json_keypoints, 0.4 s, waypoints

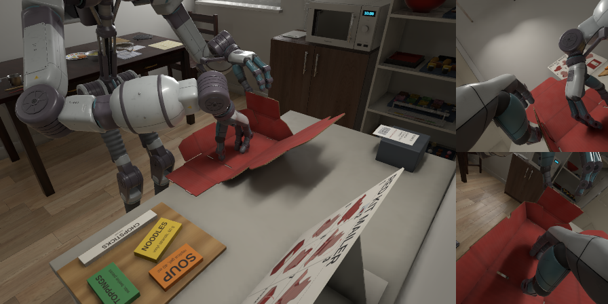R 685 -41 27, -1 -11 -99, -1 99 -11, 61, tips 22 17 153, 30 99 154, 6 99 154. L 649 134 169, 64 -11 -77, -74 20 -64, 61, tips 20 -18 153, 30 -99 155, 6 -99 154. Base. Camera 1247 -659 565, -57 61 -54, 74 67 -2
{"right": {"points": [686.2, -28.4, 146.4, 685.4, -81.4, 31.3, 684.7, -0.8, 22.7], "thumb": [21.8, 17.1, 153.4], "index": [30.1, 98.5, 154.5], "middle": [6.3, 98.6, 154.3]}, "left": {"points": [572.9, 147.0, 260.8, 619.1, 142.6, 143.0, 679.0, 126.1, 194.9], "thumb": [20.2, -17.5, 153.0], "index": [30.2, -99.0, 154.8], "middle": [5.6, -98.8, 154.3]}, "base": [0.0, 0.0, 0.000]}

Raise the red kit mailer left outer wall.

{"right": {"points": [684.7, -25.1, 128.9, 684.0, -86.1, 16.6, 683.4, 0.8, 3.8], "thumb": [21.7, 17.4, 153.4], "index": [30.6, 111.3, 155.0], "middle": [5.9, 99.1, 154.6]}, "left": {"points": [574.6, 106.1, 254.5, 620.9, 101.4, 136.8, 680.3, 85.1, 188.2], "thumb": [21.3, -18.7, 153.6], "index": [30.2, -98.3, 154.0], "middle": [5.7, -98.2, 154.3]}}
